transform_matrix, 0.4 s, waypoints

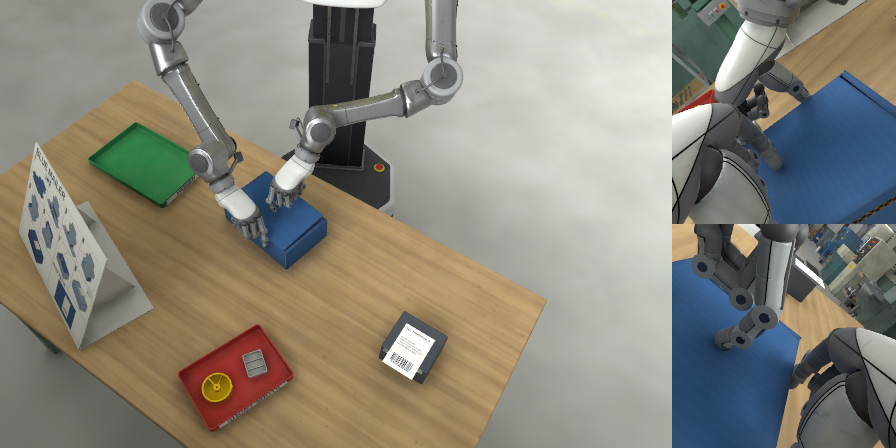R 738 -188 860, 13 7 -99, 64 75 14, 65, tips 9 -6 133, 17 103 136, 7 47 80, -11 44 71. L 645 -104 897, -2 1 -100, -77 63 3, 44, tips 12 -11 130, 16 -95 131, 7 -47 80, -11 -43 71. Base. Camera 1558 46 2052, -59 -1 -81, -7 100 4
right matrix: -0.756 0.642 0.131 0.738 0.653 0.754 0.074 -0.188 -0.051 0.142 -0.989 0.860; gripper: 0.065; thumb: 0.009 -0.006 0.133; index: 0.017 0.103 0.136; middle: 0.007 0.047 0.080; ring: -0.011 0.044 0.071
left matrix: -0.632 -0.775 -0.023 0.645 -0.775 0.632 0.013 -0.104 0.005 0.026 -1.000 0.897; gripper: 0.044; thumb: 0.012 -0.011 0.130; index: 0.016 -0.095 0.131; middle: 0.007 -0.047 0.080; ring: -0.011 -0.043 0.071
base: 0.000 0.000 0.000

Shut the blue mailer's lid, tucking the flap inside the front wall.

right matrix: -0.759 0.639 0.125 0.738 0.650 0.757 0.072 -0.187 -0.049 0.136 -0.990 0.860; gripper: 0.072; thumb: 0.009 -0.010 0.133; index: 0.017 0.111 0.135
left matrix: -0.628 -0.773 -0.093 0.645 -0.778 0.623 0.077 -0.102 -0.002 0.121 -0.993 0.890; gripper: 0.038; thumb: 0.013 -0.012 0.130; index: 0.016 -0.085 0.131; ring: -0.011 -0.043 0.070
